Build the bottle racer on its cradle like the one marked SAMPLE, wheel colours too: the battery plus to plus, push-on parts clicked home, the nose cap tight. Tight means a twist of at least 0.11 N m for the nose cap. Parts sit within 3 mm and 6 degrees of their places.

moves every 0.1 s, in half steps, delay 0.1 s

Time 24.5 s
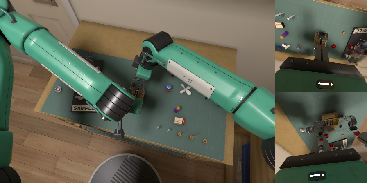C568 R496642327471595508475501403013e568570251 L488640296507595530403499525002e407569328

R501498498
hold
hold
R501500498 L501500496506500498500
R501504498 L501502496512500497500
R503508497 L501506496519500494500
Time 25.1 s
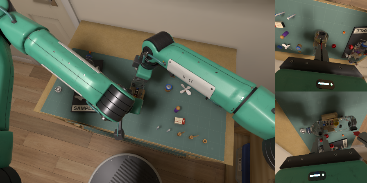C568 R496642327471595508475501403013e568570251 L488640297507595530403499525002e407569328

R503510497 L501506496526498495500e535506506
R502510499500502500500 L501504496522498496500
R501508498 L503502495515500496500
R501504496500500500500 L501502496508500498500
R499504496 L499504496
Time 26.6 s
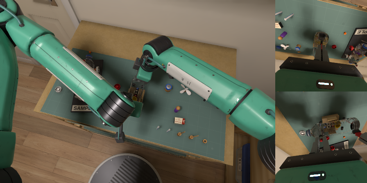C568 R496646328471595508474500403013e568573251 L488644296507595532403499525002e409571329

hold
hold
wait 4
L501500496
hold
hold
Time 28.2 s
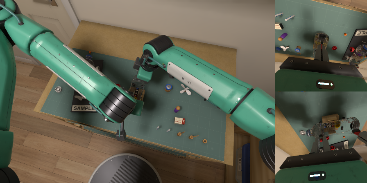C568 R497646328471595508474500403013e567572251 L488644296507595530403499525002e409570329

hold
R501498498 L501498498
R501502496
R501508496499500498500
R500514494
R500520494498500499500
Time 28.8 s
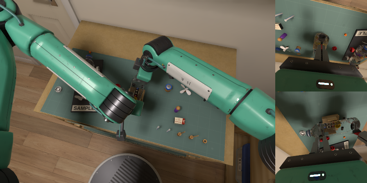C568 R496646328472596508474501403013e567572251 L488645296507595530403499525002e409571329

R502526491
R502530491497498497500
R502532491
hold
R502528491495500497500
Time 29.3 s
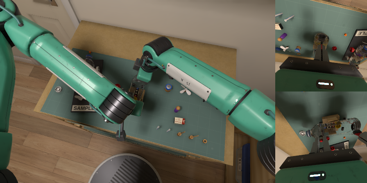C568 R496647328472596509474501403013e567573251 L488645296507595530403500525002e409571329

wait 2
R502524491
R500520492
R500512494498500499500
R501506496500500500500
R501502496
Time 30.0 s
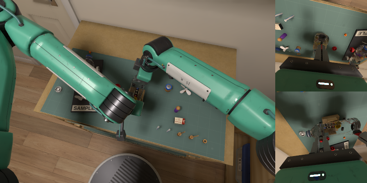C568 R497647328471596508474500403013e567573251 L488645296507595530403499525002e409571329

R501500496
R499498498
R499498498500500500513 L501498496500500500514
hold
hold
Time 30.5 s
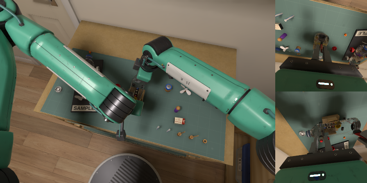C568 R496647328472596508474500403021e567573251 L488645296507595530403499525012e409571329

R501498496
hold
R501492498
R501482498 L499498498
R507472496 L499490498
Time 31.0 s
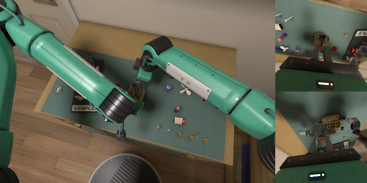C568 R496646328471596508474500403026e567572251 L488645296507595529403500525016e409571329

R515464496 L501482498
R541462497 L503470497500502500500
R568464497 L510460497502506499500
R587466498 L533458499504520499500
R594466496 L555464497504536499521
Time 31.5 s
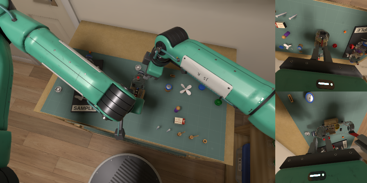C568 R507637328471596508474500403026e573568248 L490638296509595530404500528016e408568329

R599466496 L566488489506548498500e537486506
R599466496 L565514481507556496500e539500505
R597466497 L561532474507560494500e533516505
R595466498 L559540473505562494500e528526504
R595468498 L562544476504562493500e528526502
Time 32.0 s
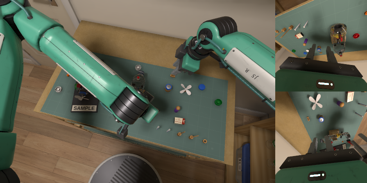C568 R532629328471595508474500403026e587564240 L505639293524593527425500566037e418566330

R593470496 L567544479504562493500e532526501
R572474496 L569544480504560493500e530522504
R549480496 L569544480502560491500e534522501
R524490497 L570544482500560492500e536516502
L566542483500558492500e541512499
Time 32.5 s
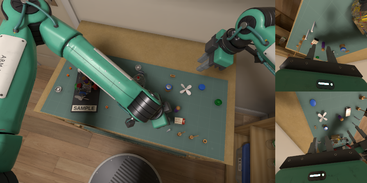C568 R554622327471595508474500403026e595562234 L525652288543590509479500598037e427572330

L552530485500546494500
L535520490501532496500
L517510493499516496500
hold
L499500498500500500500
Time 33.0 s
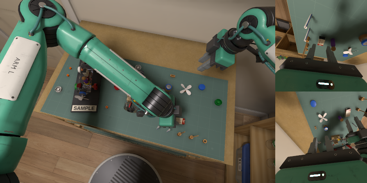C568 R554622327471595508474500403026e595562233 L536659285547588494511501599037e435574330

hold
hold
L501508498
L503518497500502500500
L505532496500504500500
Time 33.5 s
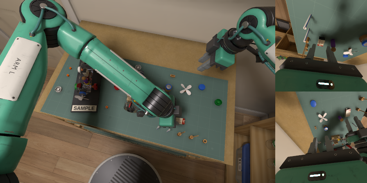C568 R554622327471595508474500403026e595562233 L536660285547588494511501599037e435575330

L507540496500504500500
L508538498
L508530498502502499500
L503520497
L501510498
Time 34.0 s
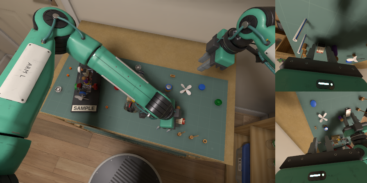C568 R554622327471595508474500403026e595562233 L538669285547588493514500599037e438581329

R499498498
hold
L499498498500500500463
hold
hold
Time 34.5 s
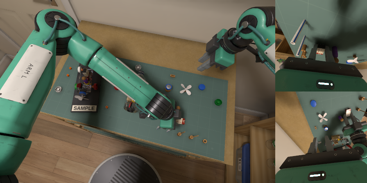C568 R554622327471595508474500403026e595562233 L538671285547588493514500599025e438583329

hold
hold
hold
hold
L499490496
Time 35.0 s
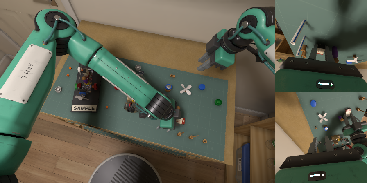C568 R554622327471595508474500403026e595562233 L538671285547588493514500599025e438583329

L499476496501498502500
L494450502500488506500
L490428507501478512500e503446503
Re495506506 L482420511499466519500e511438501
L479420512498454523500e514440498
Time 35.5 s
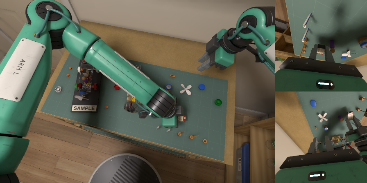C568 R554622327471595508474500403026e595562233 L536659287542591499502500600025e438576330

L475440514497450526500e518450497
L476462517495450526500
L474478518493450527500
L473488516491450526500
L475490515488450522500
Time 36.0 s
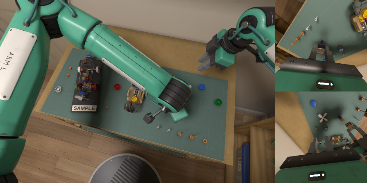C568 R554622327471595508474500403026e595562233 L530647291519598507461501592025e442564329

L475490515485452521500
L474490518485452519500e498496499
L474492518482450518500
L475490515482450516500
L475490515479450514500
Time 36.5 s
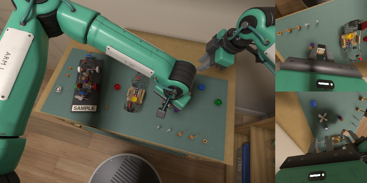C568 R554622327471595508474500403026e595562233 L523645296497600495420501560025e441563329

L473492516479452512500
L473492516476452511500
L473492516475450507500
L475492515476450505500
L475490515476452503500
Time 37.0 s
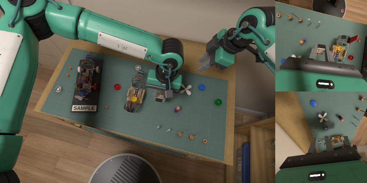C568 R554622327471595508474500403026e595562233 L516643301495595470401500517025e430567330

L475490515475452501500
L475492515474450497500
L475492515474450495500e427518494
L475492515475450493500
L475490515477452492500
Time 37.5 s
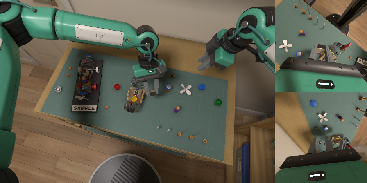C568 R553622328471595508474500403026e595562233 L509641307516585450405500470025e412572329

L475490514478452490500
L475490515480450487500
L475492515479450483500
L475492515480452481500
L477496515484452482500
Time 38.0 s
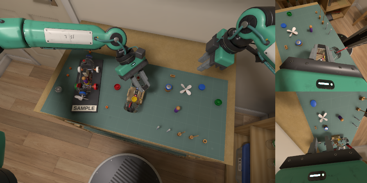C568 R553622328471595508474500403026e595562233 L502639312550570449429500430025e388577323

L477502515486450481500
L477510515488450479500
L475516515489452476500
L481516512493462481500
L487512506497474488500
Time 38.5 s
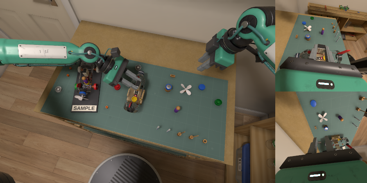C568 R553622327471595508474500403026e595562233 L496642317581552472467500406025e367581311

L494504502498488494500
hold
L501498498
hold
hold
hold
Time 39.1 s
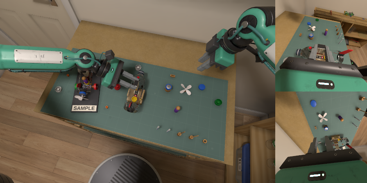C568 R554622328471595508474500403026e595562233 L494643318585548478475500403025e364582308

L501496496
L503496495
hold
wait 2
L499502498
L499506498
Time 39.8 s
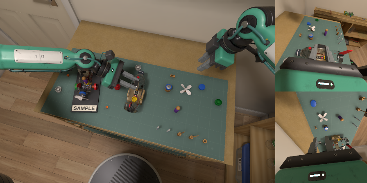C568 R553622328471595508474500403026e595562233 L495643318585548478475500403025e364582308

L501510496
L501516496500498500500
L499520498
L499518498
L499518496
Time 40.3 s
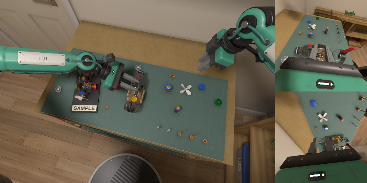C568 R554622328471595508474500403026e595562233 L494647318585548478475499403025e364584308

L499518496
L499516498
L499514498
L501510498
L501506498
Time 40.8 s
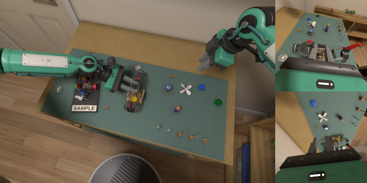C568 R553622328471595508474500403026e595562233 L494652318585548478475499403025e365586308

L501504496
hold
hold
hold
hold
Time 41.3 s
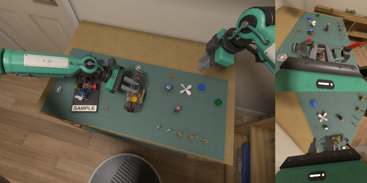C568 R553622328471595508474500403026e595562233 L494654317585548478475499403025e366587309

hold
hold
L499504498e501510502
L499508496499500502500e503512503
L499508496
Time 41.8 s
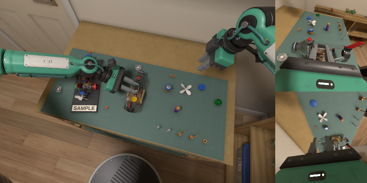C568 R553622327471595508474500403026e595563233 L494654318585548478475499403025e366587309

L498514494499500504500
L496520495
L496522493500500506500
L496522493
hold
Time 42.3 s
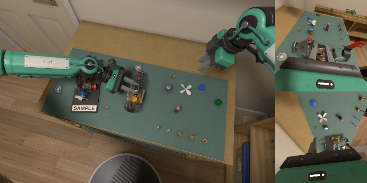C568 R553622327471595508474500403026e595563233 L494655318585548478476499403025e365588309

hold
L498520494
L498516494
L498510494499500502500
L499504496
L501500496501500502500
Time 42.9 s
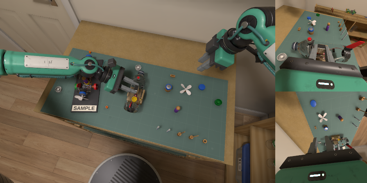C568 R553622327471595508474500403026e594563234 L494655318585548478476499403025e365588308

L501498496500500500500
L501498498
L501498498500500500510
L501498498500500500505
hold
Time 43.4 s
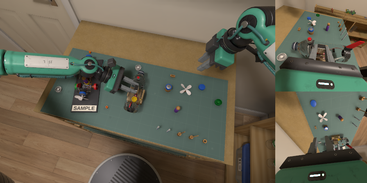C568 R553622328471595508474500403026e595563233 L494655318585548478476499403025e365588308

hold
R498502494500498500510 L499496496
R493512483499490496500 L495492497
R487528468500480492500 L491488498
R479548450501466487500 L484478501
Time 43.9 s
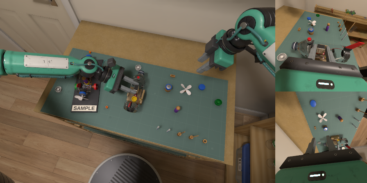C568 R553623326472596506477500403036e595563233 L494654318585548478476499403030e365588308

R473564435499454482500 L478472502
R467572428500448479500 L478470504
R464576427502446479500 L480472504
R466576426505446480500 L489484499
R469570430505448482500 L495494497
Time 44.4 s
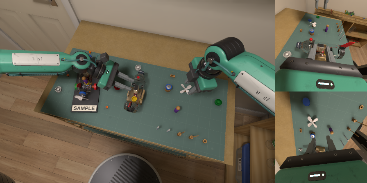C568 R545641310488599499519501402036e597567232 L488648319585548478476499403030e360584304

R476554445504460486500e495506506
R483536461504474491500
R492516479501486496500 L501500498
R498504492 L501500498
hold
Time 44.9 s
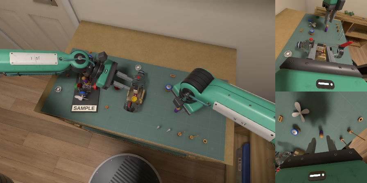C568 R539654298500600500550500413036e597568232 L488647319585548478476499403030e359584304

hold
R501508496
R501520496
R501532496502500499500
R499540498
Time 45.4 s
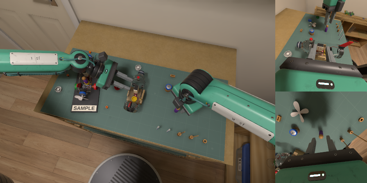C568 R539656298500600500550500413036e597569232 L488647319585548478476499403030e359584304

R499536498
R501528498
R501516498
R501508498
hold
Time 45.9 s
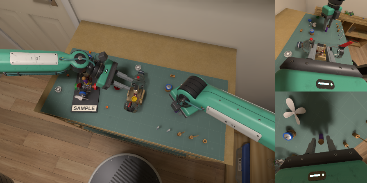C568 R539665298501600500550500413036e596575233 L488647319585548478476499403030e359584304

hold
R499498496501500502464
hold
R501498498
hold
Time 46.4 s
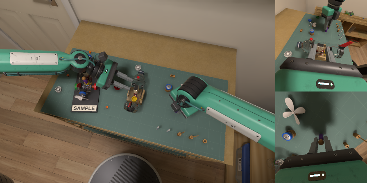C568 R539666298500600501550501413022e596575233 L488647319585548478476499403030e359584304

hold
hold
R499490496 L494484502
R497482497 L484468509
R484468501500492500500 L468454520
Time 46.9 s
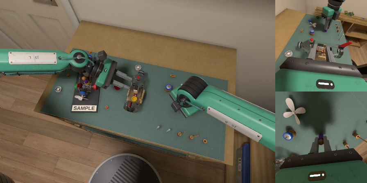C568 R539664298500600501550501413016e596575233 L487645320585548478476499403030e359583304

R464460506500482500500 L453446530
R439454513500472500500 L440450538
R420454517500462500500 L437460541
R414454519502458499500 L449472533
R412454519502458499500 L467482522
